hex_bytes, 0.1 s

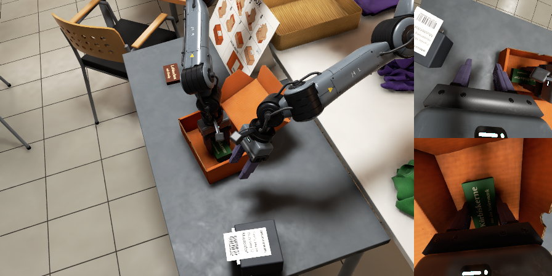R -81 1030 768, 3 100 -7, -91 0 -41, 55. L -13 907 595, -45 87 -20, -41 0 91, 50. Base. Camera 1052, -9 79 61, 99 11 0

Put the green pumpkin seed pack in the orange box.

80080080080080080041280080080080080080078D800800800
